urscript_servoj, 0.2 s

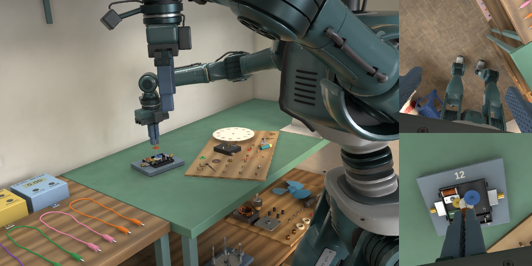R joints 57 60 -59 62 76 -84 50, 493 -521 95, 0 0 -100, -79 -61 0, 3. L joints 126 38 -98 105 -59 97 -114, 392 140 410, 0 0 -100, 0 -100 0, 110. Torso joints 448. Base. Camera 352 837 571, -1 -95 -32, -100 3 -5
servoj([0.9961, 1.0554, -1.0338, 1.0768, 1.3233, -1.4660, 0.8706]) # right
rq_move(247) # right
servoj([2.2039, 0.6684, -1.7143, 1.8308, -1.0283, 1.6905, -1.9821]) # left
rq_move(0) # left
set_torso([0.448])
set_base([0.000, 0.000, 0.0000])

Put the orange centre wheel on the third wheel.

servoj([0.9953, 1.0533, -1.0341, 1.0742, 1.3224, -1.4643, 0.8701]) # right
rq_move(242) # right
set_base([0.000, 0.000, -0.0001])
